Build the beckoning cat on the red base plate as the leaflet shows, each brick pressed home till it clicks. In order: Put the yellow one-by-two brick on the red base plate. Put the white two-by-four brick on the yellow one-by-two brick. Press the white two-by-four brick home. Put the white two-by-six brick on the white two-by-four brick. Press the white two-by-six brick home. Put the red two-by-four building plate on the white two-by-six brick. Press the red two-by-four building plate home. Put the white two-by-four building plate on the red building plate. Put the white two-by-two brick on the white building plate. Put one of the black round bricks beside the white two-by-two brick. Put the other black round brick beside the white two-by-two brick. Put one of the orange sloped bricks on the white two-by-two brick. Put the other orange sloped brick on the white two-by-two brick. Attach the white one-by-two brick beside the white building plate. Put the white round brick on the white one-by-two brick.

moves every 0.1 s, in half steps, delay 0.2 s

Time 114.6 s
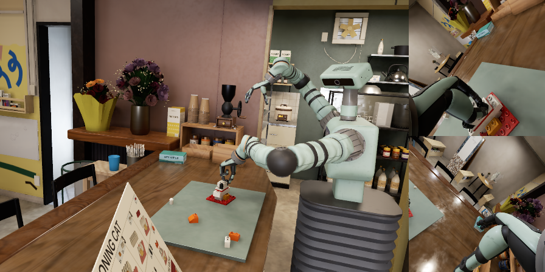C511 R567526625500600500405500531081t513490603i518589604m503590605e635497675 L531608563500600500583500444005t513473604i513450605m506462553e565560477

Li502512496
L502502501
L502500501
hold
hold
hold
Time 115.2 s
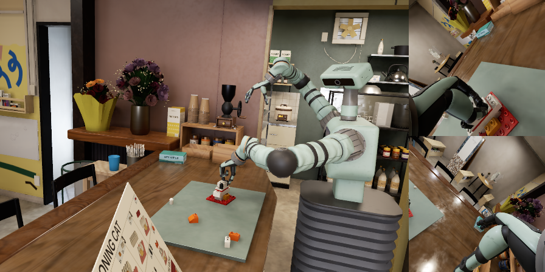C511 R567526624500600500405500531081t513490603i518589604m503590605e635497675 L531609563500600500583500444004t513473604i514451605m506462553e565561477

L502498501t501493498i501506498
Lt500501500i500501500
Li500499500
L503496499t500501500i500498500
L504490500t500501500i500498500
L503480499t500502500i500497500
L502466496500498500500t500509500i499491500m500501504
L502460488t500514500i499485500m500500505
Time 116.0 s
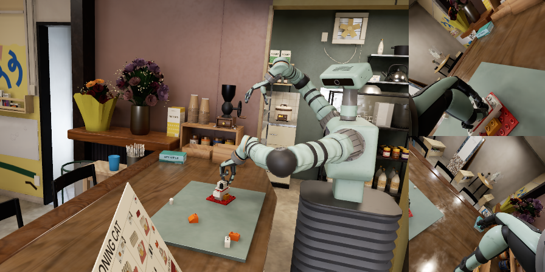C511 R567526624500600500405500531081t513490603i518589604m503590605e635497675 L531608563500600500583500444008t513476604i514448605m506462553e565560477

L503466456500496500500i499486500m500500505
L504478420500494500500m500500505
L505490392500492500500m499501504
L506500377500492500500m499501504
L505506371498490499500
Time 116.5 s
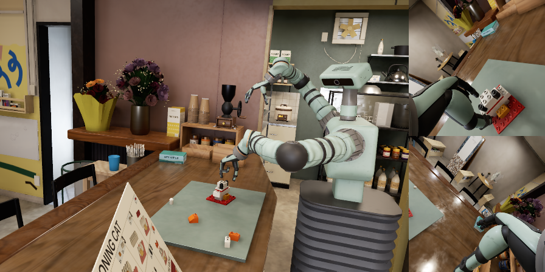C511 R567526625500600500405500531081t513490603i518589604m503590605e635497675 L532601551500600500585500448029t513489604i513432605m506463559e570553468

L504506373498490499500m500500501
L505506376500490500500
L505506376500490500500
L504506373498490499500
L505508374498490499500
